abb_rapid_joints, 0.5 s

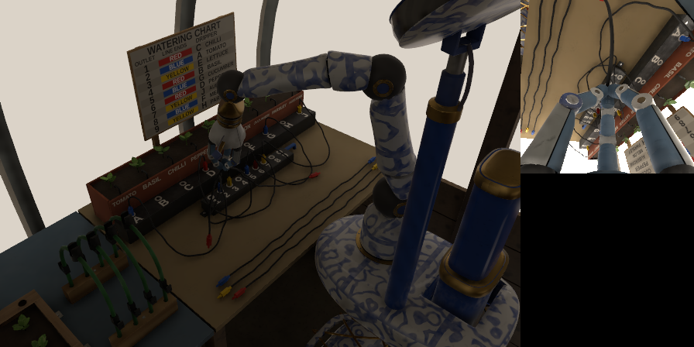R joints -51 8 -17 97 -5 66 36, 439 232 288, 21 -1 -98, 98 0 21, 0, tips 0 -7 148, 7 5 149, -4 3 149. Torso joints 489. Base. Camera -322 887 1037, 55 -57 -62, -73 -68 -1
MoveAbsJ [-51.1,7.5,-17.2,97.1,-5.4,65.9,36.1], vmax, fine, tool0;
g_MoveTo 0.0;
Set_thumb [0.0,-6.6,148.2];
Set_index [6.7,4.6,148.9];
Set_middle [-3.9,3.2,149.0];
Set_torso [489.0];
Set_base [0.0,0.0,0.0];

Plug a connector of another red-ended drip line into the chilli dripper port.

MoveAbsJ [-51.7,8.8,-15.7,101.8,-3.0,63.1,37.4], vmax, fine, tool0;
g_MoveTo 4.5;
Set_thumb [0.0,6.5,141.5];
Set_index [-9.3,-4.8,138.9];
Set_middle [12.1,-7.2,138.8];
Set_base [-0.1,0.0,0.0];
